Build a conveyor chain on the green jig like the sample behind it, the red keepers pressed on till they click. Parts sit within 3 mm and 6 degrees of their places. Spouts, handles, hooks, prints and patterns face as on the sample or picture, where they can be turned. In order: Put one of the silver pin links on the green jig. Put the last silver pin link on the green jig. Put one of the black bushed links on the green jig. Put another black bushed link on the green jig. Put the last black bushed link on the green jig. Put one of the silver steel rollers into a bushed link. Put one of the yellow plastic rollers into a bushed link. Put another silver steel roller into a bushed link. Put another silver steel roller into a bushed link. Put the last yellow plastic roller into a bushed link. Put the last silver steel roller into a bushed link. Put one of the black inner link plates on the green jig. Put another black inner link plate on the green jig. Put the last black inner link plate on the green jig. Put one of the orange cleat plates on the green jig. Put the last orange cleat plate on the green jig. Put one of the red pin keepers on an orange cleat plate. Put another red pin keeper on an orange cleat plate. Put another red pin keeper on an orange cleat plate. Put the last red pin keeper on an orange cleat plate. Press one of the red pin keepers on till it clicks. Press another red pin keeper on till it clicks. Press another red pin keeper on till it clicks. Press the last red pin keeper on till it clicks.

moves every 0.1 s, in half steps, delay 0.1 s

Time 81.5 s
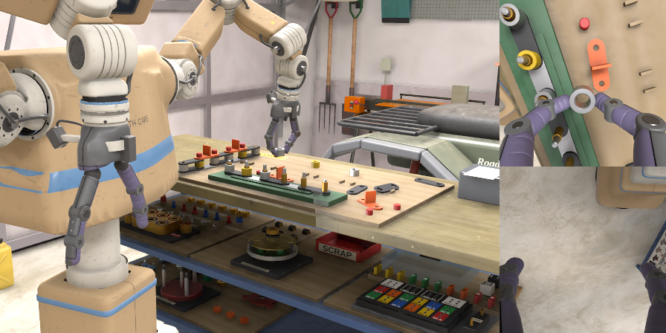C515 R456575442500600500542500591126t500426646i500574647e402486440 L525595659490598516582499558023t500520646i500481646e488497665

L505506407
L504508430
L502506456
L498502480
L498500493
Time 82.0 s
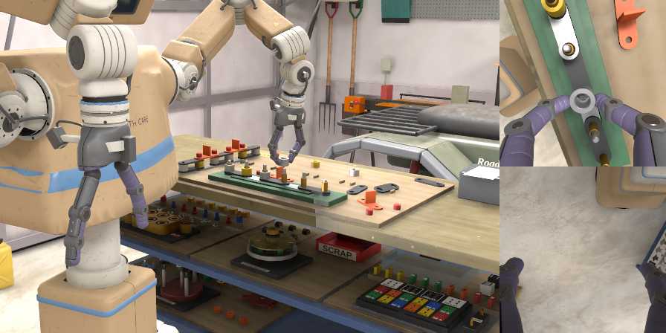C515 R456575442500600500542500591126t500426646i500574647e402486440 L526596646490598515582500558023t500520646i500481646e495497660

hold
L498498499498500499500
L498496499
hold
hold
hold
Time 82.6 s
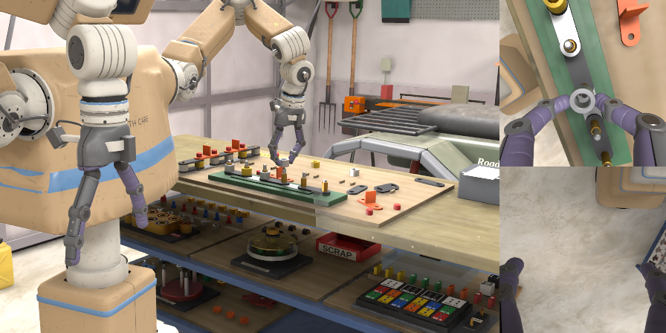C515 R456575442500600500542500591126t500426646i500574647e402486440 L526597645490599514582500558023t500520646i500481646e495497661

L497498501
L499498504
hold
L497496501
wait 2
L498502499
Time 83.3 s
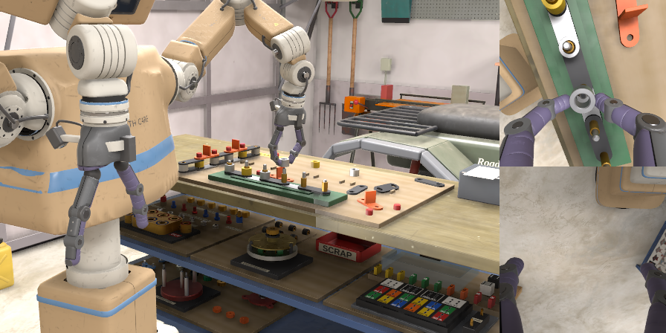C515 R456575442500600500542500591126t500426646i500574647e402486440 L526597646490599514582500558023t500520646i500481646e494497661

L499508497
L499514497
L498520499
L497524501
L497526501
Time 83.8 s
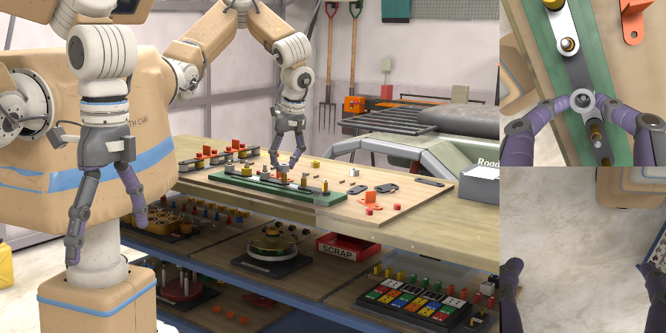C515 R456575442500600500542500591126t500426646i500574647e402486440 L527602646490598514582500558023t500520646i500481646e497500661

L498524499
L498522499
L498516499
L496510501
L498504499
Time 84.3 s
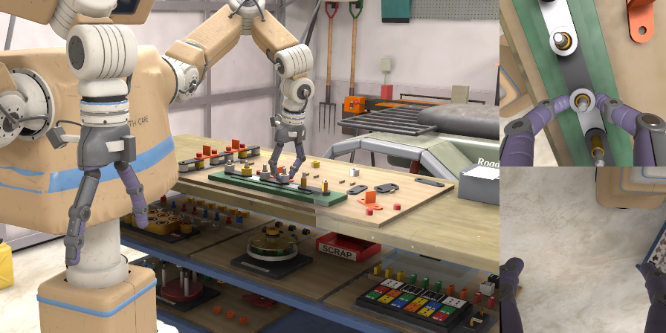C515 R456575442500600500542500591126t500426646i500574647e402486440 L527608646490598514582500558023t500520646i500481646e500503662

hold
L498498499
hold
Lt500493498i500510497
Lt500498499i500503499
L497496501t500501500i500499500
Lt500503500i500497500
L497494501t500505500i500495500
L498484499t500507500i500494500
